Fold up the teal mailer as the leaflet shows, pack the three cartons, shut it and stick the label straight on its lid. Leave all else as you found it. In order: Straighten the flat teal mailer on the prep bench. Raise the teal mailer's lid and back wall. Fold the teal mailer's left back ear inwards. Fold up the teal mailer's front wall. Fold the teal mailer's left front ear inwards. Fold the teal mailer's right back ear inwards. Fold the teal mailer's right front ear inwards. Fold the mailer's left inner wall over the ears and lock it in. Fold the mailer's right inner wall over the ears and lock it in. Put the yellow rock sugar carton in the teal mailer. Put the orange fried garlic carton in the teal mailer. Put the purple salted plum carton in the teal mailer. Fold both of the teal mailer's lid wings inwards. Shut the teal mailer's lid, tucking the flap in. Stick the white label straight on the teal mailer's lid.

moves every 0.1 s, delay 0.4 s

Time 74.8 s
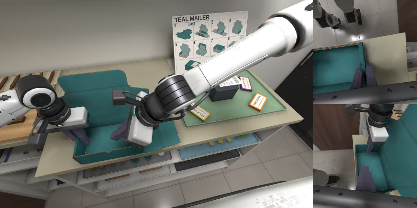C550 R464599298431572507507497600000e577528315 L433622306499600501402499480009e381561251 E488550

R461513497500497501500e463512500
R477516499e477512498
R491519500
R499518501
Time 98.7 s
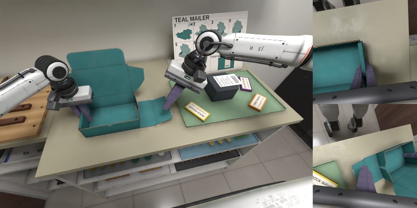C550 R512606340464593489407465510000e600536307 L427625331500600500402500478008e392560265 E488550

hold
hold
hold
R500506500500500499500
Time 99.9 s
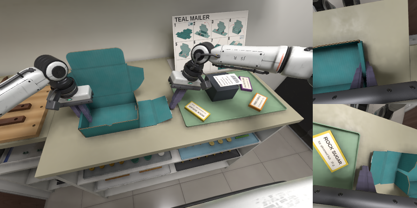C550 R517624349470595493407469479000e595542309 L427625331500600500402500478008e392560265 E488550

R470486493498500512500
R470495493498500510500
R474505494498500508500
R485515497498500506500
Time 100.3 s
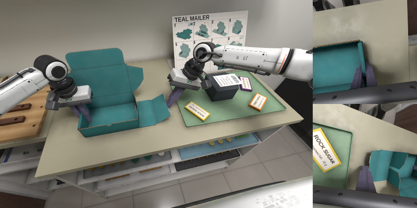C550 R510618348457590491413456480000e597543308 L427625331500600500402500478008e391560265 E488550

R494520499499500504500
R497506499500500501500
R494488498501500498500
R488477497501500497500
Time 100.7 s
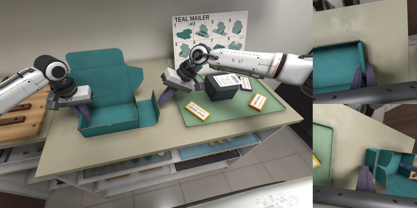C550 R500619346446583488419445482000e595548309 L427625331500600500402500478008e392560265 E488550

R483474496501500496540e489481508
R479475496501500496540e485481509
R476477495500499498540e482486509
R474483495499500501540
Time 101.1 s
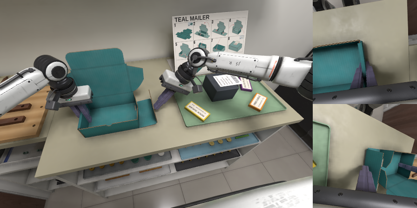C550 R498616345447584489418446482000e593546309 L427625331500600500402500478008e392560265 E488550

R473490495499500504540
R474497495500500504500
R477503495500500503500
R480506496500500500500
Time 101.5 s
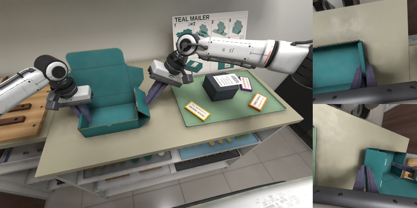C550 R488606343450586488416448482027e586540313 L427625331500600500402500478008e392560265 E488550

R484509496501500495500
R490514498503500486500
R496518499505500477496
R500518501506500473500
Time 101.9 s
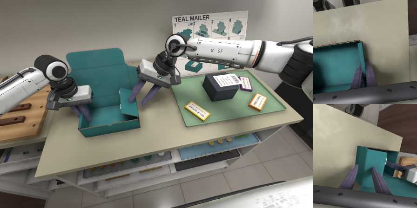C550 R478606341447584488418445482046e580542315 L427625331500600500402500478008e392560265 E488550

R503517502506500473488
R506516504506500474500
R508514505505500475466
R508510505504500481500
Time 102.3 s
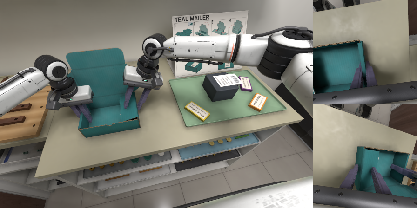C550 R475613340473596494406473479046e562536317 L427625331500600500402500478008e392560265 E488550

R505507504503500489500
R503507503502500494500
hold
R502507501500501499500
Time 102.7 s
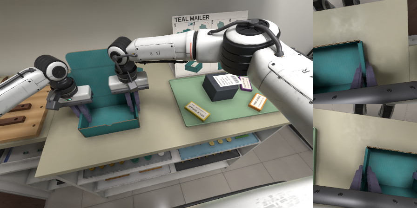C550 R478617342508600501403508478011e541533315 L427625331500600500403500477008e392560265 E488550

R501507501500501502500
R501507501499501504500
R500507501499501506500
R500509501499501505500
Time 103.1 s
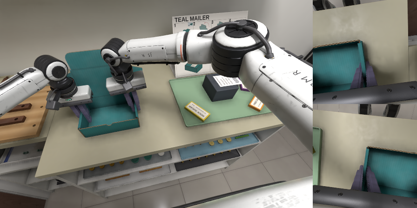C550 R479618343510599502403510478011e540533314 L427625332500600500403500477008e392560265 E488550

R500512501500501502496
R501514500500501501500
R501516500499501500497
R500514500499501500500
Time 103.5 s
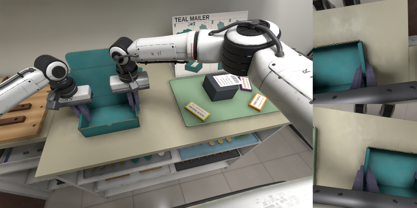C550 R478618343501600500403501478009e546534316 L427625332500600500403500477008e392560265 E488550

R500516500
hold
R501516500499501500504
R501516500499501500495
